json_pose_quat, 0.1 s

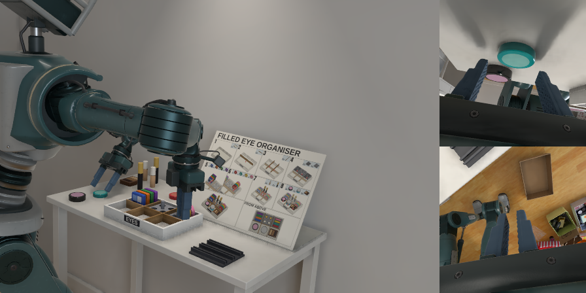R 298 -302 159, 0 0 -100, -5 -100 0, 13. L 326 323 37, -61 -20 -77, 31 -95 0, 67. Base. Camera -296 -1292 604, 56 80 -23, 83 -56 7
{"right": {"position": [0.298, -0.302, 0.159], "rotation": [0.002, -1.000, 0.025, 0.001], "gripper": 0.013}, "left": {"position": [0.326, 0.323, 0.037], "rotation": [0.052, 0.928, 0.148, -0.338], "gripper": 0.067}, "base": [0.000, 0.000, 0.000]}

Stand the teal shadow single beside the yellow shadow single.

{"right": {"position": [0.298, -0.302, 0.160]}, "left": {"position": [0.327, 0.322, 0.023]}}
